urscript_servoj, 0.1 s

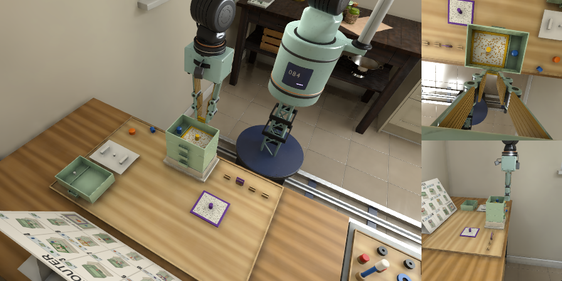R joints 17 40 111 0 29 -17, 719 -209 204, 0 0 -100, -1 -100 0, 29. Torso joints 259. Base. Camera 1316 78 784, -63 -26 -73, -47 88 9
servoj([0.2956, 0.7038, 1.9386, 0.0061, 0.4982, -0.2935])
rq_move(213)
set_torso([0.259])
set_base([0.000, 0.000, 0.0000])

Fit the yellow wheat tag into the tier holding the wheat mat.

servoj([0.2932, 0.7064, 1.9467, -0.0018, 0.4758, -0.3016])
rq_move(223)
set_base([0.000, 0.000, 0.0001])
